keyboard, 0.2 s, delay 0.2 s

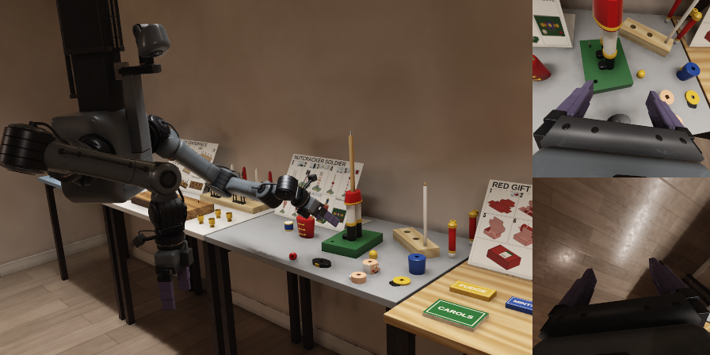R -254 551 1158, 0 100 0, 20 0 98, 94. L 172 592 1776, 65 67 35, 47 0 -88, 94. Base. Camera 1532, -2 23 97, 100 7 0

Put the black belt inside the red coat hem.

L> a8 f19 s11 q4 l1
